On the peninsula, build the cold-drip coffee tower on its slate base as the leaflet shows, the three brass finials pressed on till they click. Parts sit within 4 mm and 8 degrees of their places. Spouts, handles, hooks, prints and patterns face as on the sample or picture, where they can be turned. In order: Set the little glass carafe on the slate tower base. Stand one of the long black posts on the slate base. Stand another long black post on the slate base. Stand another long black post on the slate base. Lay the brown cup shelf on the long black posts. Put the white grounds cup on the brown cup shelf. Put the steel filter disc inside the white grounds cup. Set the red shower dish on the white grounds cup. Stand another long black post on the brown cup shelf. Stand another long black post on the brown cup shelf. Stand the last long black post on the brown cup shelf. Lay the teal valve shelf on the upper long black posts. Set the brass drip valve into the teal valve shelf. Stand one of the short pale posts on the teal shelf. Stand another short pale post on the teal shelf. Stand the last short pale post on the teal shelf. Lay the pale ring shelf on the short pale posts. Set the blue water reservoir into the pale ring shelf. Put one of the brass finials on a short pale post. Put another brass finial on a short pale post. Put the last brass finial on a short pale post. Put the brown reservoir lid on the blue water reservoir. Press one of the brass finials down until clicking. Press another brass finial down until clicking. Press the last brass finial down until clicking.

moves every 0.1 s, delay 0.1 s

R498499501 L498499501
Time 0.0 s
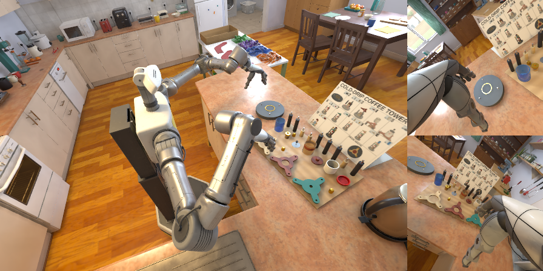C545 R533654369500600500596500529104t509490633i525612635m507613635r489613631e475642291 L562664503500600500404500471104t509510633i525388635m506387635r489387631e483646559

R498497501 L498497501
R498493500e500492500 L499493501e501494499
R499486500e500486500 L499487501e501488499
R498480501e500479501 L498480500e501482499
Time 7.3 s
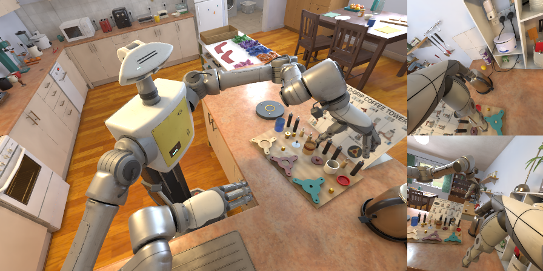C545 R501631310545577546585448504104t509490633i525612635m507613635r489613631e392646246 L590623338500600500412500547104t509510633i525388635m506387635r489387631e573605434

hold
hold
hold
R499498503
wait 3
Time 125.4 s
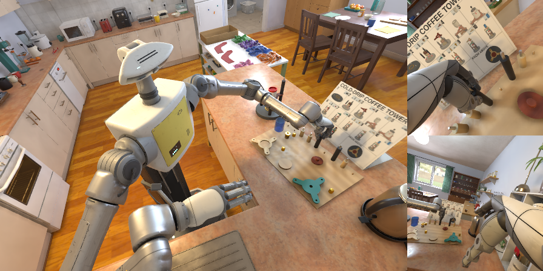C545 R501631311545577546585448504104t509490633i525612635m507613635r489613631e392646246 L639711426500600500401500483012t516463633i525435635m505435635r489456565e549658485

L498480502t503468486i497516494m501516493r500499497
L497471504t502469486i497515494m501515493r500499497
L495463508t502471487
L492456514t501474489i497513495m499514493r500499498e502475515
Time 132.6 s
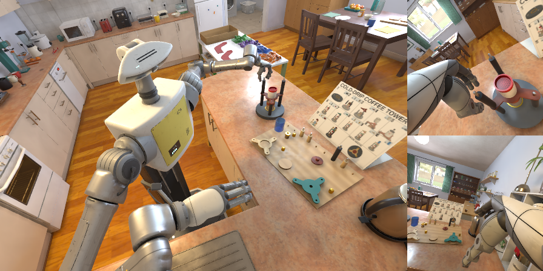C545 R501631311545577545585448504104t509490633i525612635m507613635r489613631e392646246 L583670533503600501412503453044t514479634i526419635m506419635r489457568e473641534

L509482479500501500500r500500502
L515491469500502500500
L520499460500503500500e526488500
L523505454500503501500
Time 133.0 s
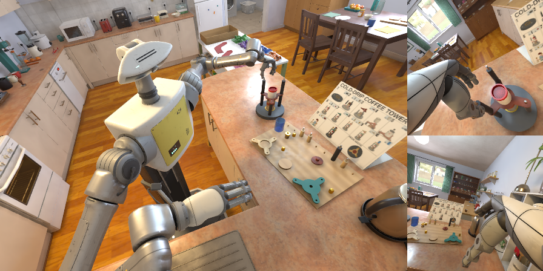C545 R501631311545577545585448504104t509490633i525612635m507613635r489613631e392646246 L587663525503600501411503454054t513484634i526414635m506414635r489457571e480637535

L523508452499504501500
L524509452499504500500
L523510452499504499500
L523511451500504499500
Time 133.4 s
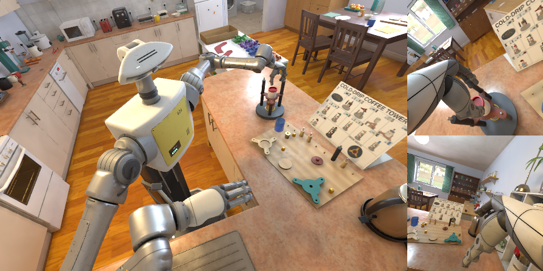C545 R501631311545577545585448504104t509490633i525612635m507613635r489613631e392646246 L598666505501600501409502458054t513485634i526414635m506414635r489457571e494632533

L524512451499504500500
L525512451499504500500e543480485
L524511452499504500500e541484483
L523510452499504499500e541499479
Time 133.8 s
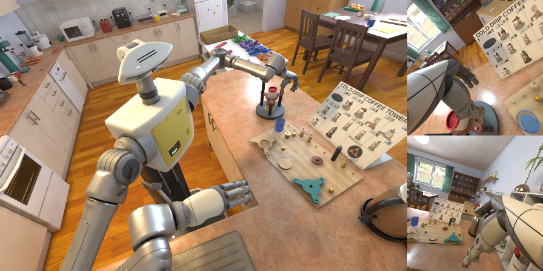C545 R501631311545577545585448504104t509490633i525612635m507613635r489613631e392646246 L608672484501600501407501463054t513485634i526414635m506414635r489457571e512625528

L524510452499504499500e541516475
L524512452499504500500
L524512451499504500500
L524512450499504500500
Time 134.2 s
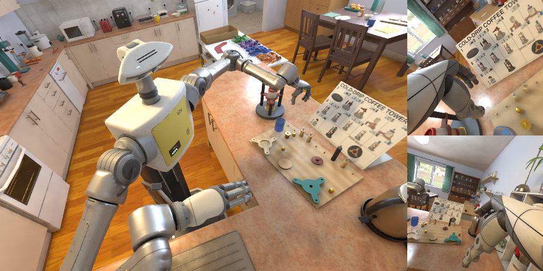C545 R501631311545577545585448504104t509490633i525612635m507613635r489613631e392646246 L619677465501600501405501468054t513485634i526414635m506414635r489457571e529629518

L524511450499505499500
L524511451499504499500
L523511452499504499500
L523512452499504500500
